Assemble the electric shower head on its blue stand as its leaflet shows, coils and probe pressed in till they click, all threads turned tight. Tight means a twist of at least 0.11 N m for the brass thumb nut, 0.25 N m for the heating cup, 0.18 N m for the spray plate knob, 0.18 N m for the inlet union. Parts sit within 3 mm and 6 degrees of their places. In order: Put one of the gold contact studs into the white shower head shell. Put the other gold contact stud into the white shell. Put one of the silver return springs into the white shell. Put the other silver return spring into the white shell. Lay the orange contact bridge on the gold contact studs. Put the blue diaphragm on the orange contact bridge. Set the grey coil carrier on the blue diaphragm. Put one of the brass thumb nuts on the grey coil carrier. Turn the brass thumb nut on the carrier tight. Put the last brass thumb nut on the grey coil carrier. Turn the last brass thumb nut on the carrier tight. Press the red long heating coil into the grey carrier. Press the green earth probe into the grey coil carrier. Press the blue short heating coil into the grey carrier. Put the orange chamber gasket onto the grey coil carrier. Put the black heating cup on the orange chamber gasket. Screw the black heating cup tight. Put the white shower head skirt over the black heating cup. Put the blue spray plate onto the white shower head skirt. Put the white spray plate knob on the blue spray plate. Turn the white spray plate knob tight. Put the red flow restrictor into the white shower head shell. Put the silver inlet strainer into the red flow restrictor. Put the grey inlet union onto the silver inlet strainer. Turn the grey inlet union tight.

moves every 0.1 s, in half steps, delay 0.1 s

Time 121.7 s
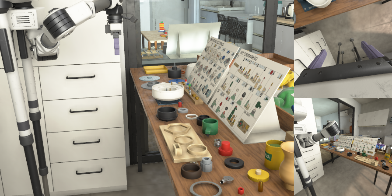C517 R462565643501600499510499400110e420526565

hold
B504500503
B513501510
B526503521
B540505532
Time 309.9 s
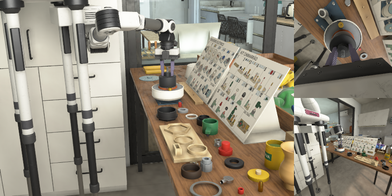C517 R520599666501600499599499484036e459529600

R500500500500398500500
R500500500498386499500e510542491
R500500500498384499500
R500500500500382500500
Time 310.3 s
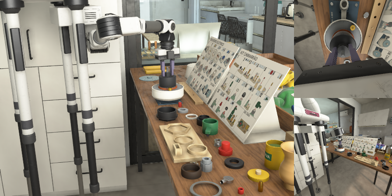C517 R520599666501600499583500556036e461537598

R500500500500382500500
R499500502500384500500
R499502502500384500500
R500502500500384500500
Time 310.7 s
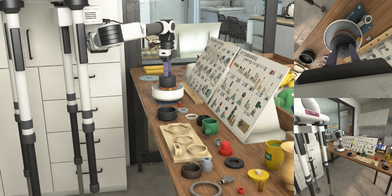C517 R520599666501600499515501599036e462543597

R500500500500382500500
R500500500500382500500e506536496
R500500500500384500500
R500500500500384500500
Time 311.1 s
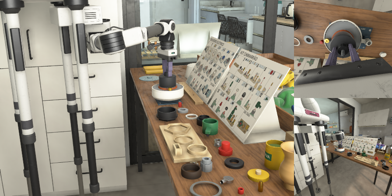C517 R520599666501600499438501579036e463550596

R500500500498384499500
R500500500498384499500
R500500500500384500500
R500500500500382500500e501496503
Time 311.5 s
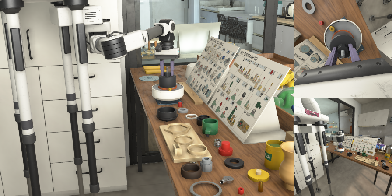C517 R520599666501600499400501509036e464554596

R500500500500382500500e497486501
R500500500500384500500
R502500501500384500500
R502500501500384500500e502500501
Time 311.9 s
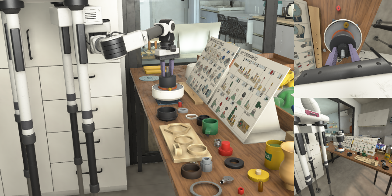C517 R520599666501600499426500433036e464554596

R500500500499382502500e500486500
R498500499499382502500
R500500500500384500500
R500500500500384500500
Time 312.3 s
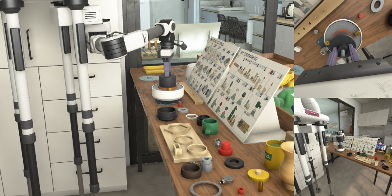C517 R520599666500600499499499400036e464555596

R500500500500386500500
R500500500500404500500
R500500500500430500500
R500500500500462500500
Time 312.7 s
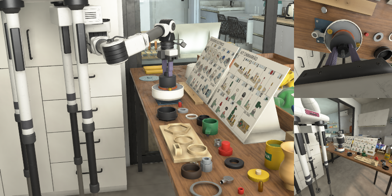C517 R520599666500600499561499421036e465558596

hold
R500500500498498499500
R500500500498500499485
R500500500500500500500
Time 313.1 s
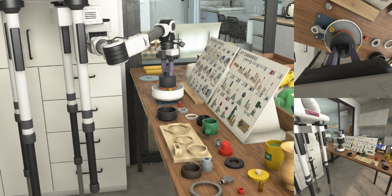C517 R520599666501600499566499425036e465558597

hold
hold
hold
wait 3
R500500500500522500500
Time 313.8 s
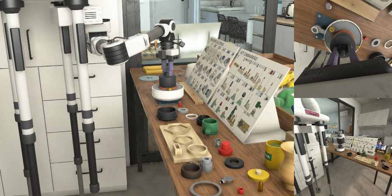C517 R520599666500600499566499425031e465559597

R500500500500550500500
R500500500500580500500
R500500500500602500500
R500500500500614500500
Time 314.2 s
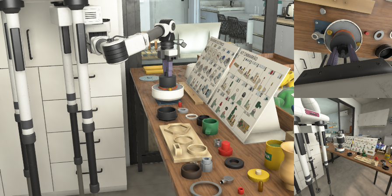C517 R520599666500600499531499405031e465556596

R500500500500616500500
R500500500500616500500
R500500500500616500500
R500500500500618500500
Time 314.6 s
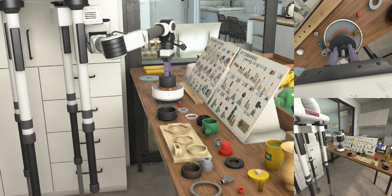C517 R520599666500600499452499412031e463551596

R500500500500618500500
R500500500500616500500
R500500500500616500500
R500500500500616500500
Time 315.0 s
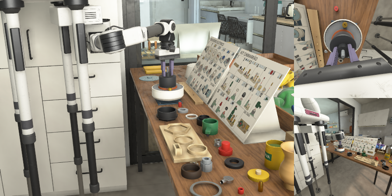C517 R520599666500600499403500475031e462545597

R500500500500616500500
R500500500500616500500
R500500500500618500500
R500500500500618500500
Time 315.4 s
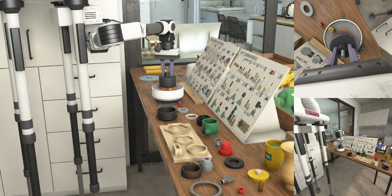C517 R520599666501600499415501553031e461538598

R501500498500616500500
R501500498500616500500
R501500498500616500500
R501500498500618500500e501492504
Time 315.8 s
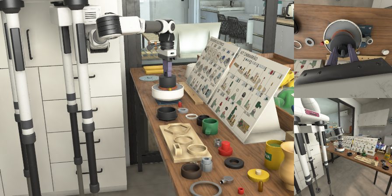C517 R520599666501600499481501598031e459530600

R501500498500618500500e502502501
R501500498500616500500e500500500
R501500498500616500500e502502501
R501500498500618500500e498498499
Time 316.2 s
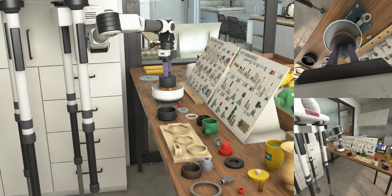C517 R520599666501600499567500574031e460531600

R501500498500618500500e499494502
R501500498500616500500e502502501
R501500498500612500500
R501500498500594500500
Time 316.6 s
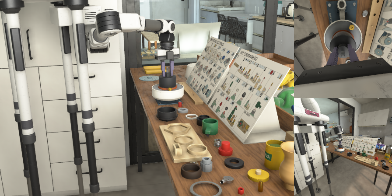C517 R520599666501600499599499512031e460530600

R499500497500570500510e494482504
R499500497500538500505
R499500497500514500500
hold
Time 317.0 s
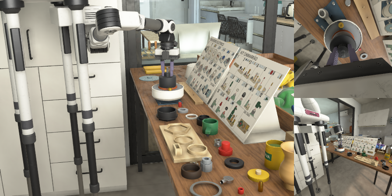C517 R520600666501600499596499471041e459527601

R500500500500500500500
hold
hold
hold
R500500500500476500500
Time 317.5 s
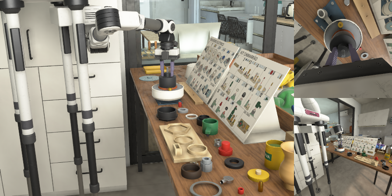C517 R520600666501600499595499470036e459527601

R500500500500448500500
R502500501500418500500
R502500501500398500500
R500500500500386500500
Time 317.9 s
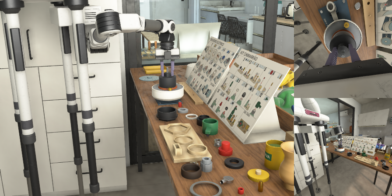C517 R520599666501600499598500521036e460532599

R500500500500384500500e506542489
R500500500500384500500
R500502500500384500500
R499502502500382500500
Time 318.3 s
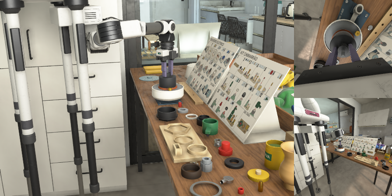C517 R520600666501600499543500590036e461540597

R499500502500382500500
R500500500500384500500
R500500500500384500500
R500500500500384500500e506536496
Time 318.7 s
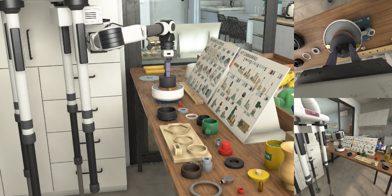C517 R520600666500600499473501596036e462546597

R500500500498382499500
R500500500500382500500
R500500500500384500500
R500500500500384500500
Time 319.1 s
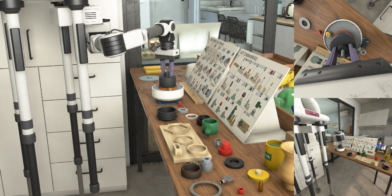C517 R520600666501600499411501545036e463552596

R500500500500384500500
R500500500500382500500
R500500500500384500500e501490503
R500500500500384500500
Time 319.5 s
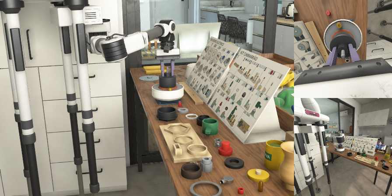C517 R520600666501600499406500466036e464555596

R500500500498384499500
R500502500500382500500
R500500500500382500500e497484501
R500500500500384500500
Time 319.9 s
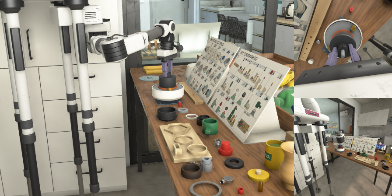C517 R520600666501600499461500408036e464555596

R500498500500384500500
R502500501500384500500
R502500501500386500500
R500500500498404499500
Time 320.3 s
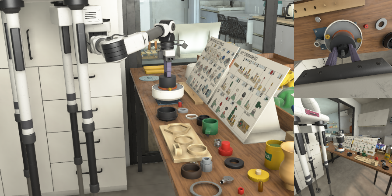C517 R520600666501600499540499408036e464557596

R498500499498428499500
R498500499500462500500
R500500500500486500500
hold
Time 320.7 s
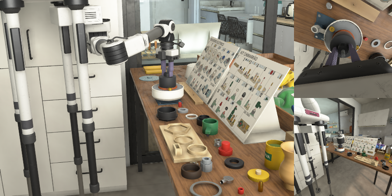C517 R520600666501600499568499427036e465558596

R500500500500500500485
hold
hold
hold
hold
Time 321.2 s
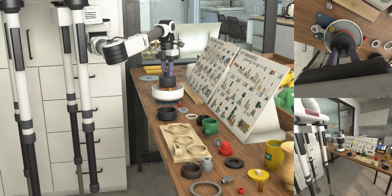C517 R520600666501600499568499427031e465558596

hold
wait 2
R500500500500526500500
R500500500500554500500
R500502500500584500500
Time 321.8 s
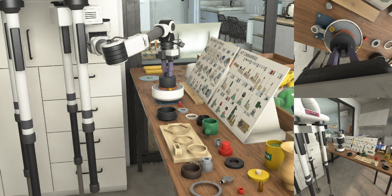C517 R520600666501600499559499419031e464557596

R500502500500604500500
R500502500500614500500
R500502500500616500500
R500502500500616500500
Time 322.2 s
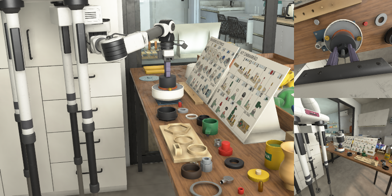C517 R520600666501600499491499400031e464553596

R500502500500618500500
R501502498500618500500
R501502498500618500500
R501502498500616500500e491466501
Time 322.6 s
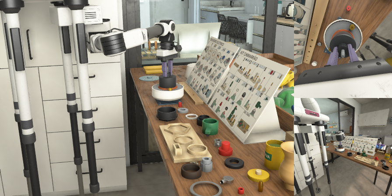C517 R520600666501600499421500439031e463548597

R501502498500616500500
R501502498500616500500
R501502498500618500500
R501502498500618500500
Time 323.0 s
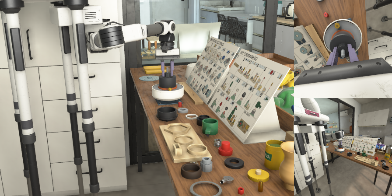C517 R520600666500600499401500515031e462540597

R501502498500618500500
R499502497500616500500
R499502497500614500500
R499502497500600500500
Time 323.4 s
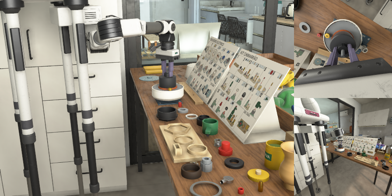C517 R520600666500600499444501583031e460534599

R499502497500584500500
R499502497500564500500
R499502497500550500500
R499502497500538500500e501508498
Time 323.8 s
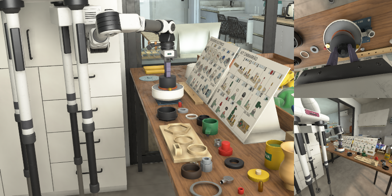C517 R520600666501600499496501600031e459529600

R499500497500530500500e505530493
hold
R501500498500508500500
hold
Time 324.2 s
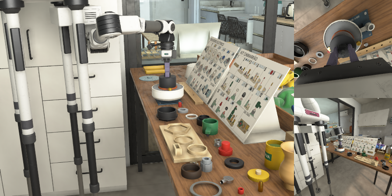C517 R520600666501600499511501599031e460533599

hold
R501500498500504500510
R501500498500504500508
hold
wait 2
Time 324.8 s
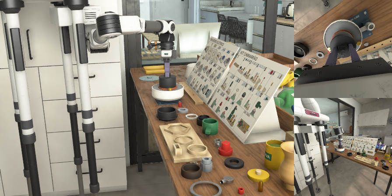C517 R520600666501600499513501599040e460532599

hold
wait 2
R500484500
R501464503
R506438513500494500500
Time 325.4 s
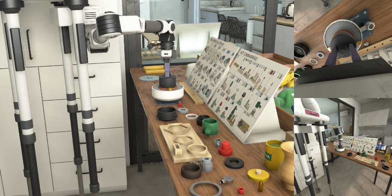C517 R520598666501600499513501599039e459531599

R511428529500488500484
R521454560502478501500
R531490589504468501500
R537514606506464502500
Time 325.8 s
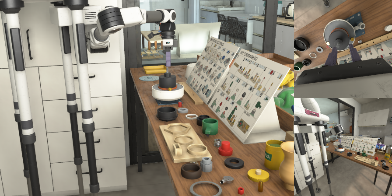C517 R523587675501600500502500600039e469527604

R537518608506462500500
R535520607506462500500
R535520607506462500500
R537520608506462502500
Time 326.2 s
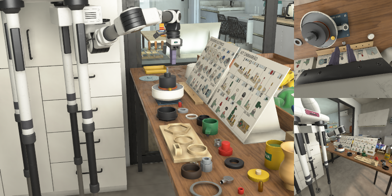C517 R530590697499600504476496597023e491530616

R535518607508462503500
R535518605506462502500
R535520605506462502500
R535520607506462502500
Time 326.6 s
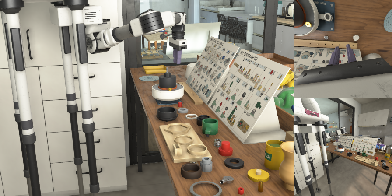C517 R537594719495600507451492587023e508535633

R535520605506462502500
R535518605506462502500
R535518605506462502500
R535520605505462504500
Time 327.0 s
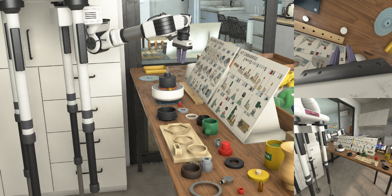C517 R544598741491599508430488570023e520541653

R536520604503464503500
R536520604503464503500
R536518604503462503500
R536518604505462504500
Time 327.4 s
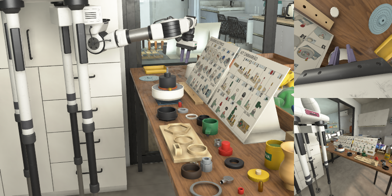C517 R551602762485599507414483549023e525547677

R535520601503464503500
R531522587503468503500
R524522570502474501500
R516520539502484501500
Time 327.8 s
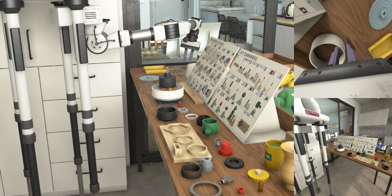C517 R557606782480598505406479526023e524552702

R509516518
R506510502
hold
hold
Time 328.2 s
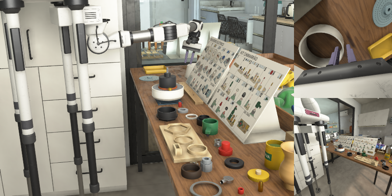C517 R558608786479598505405479521023e523553705

hold
hold
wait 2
R497512501
R493524502
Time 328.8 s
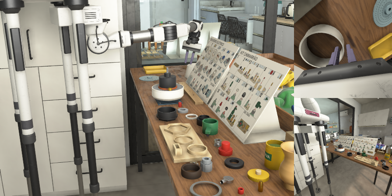C517 R558609786480598505405479522023e523554705

R490532503
R493530502
R495522502
R496514501
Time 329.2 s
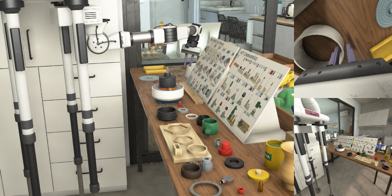C517 R557615786480598505405479522023e524556705

R497508501
hold
hold
R500500500500498500478
hold
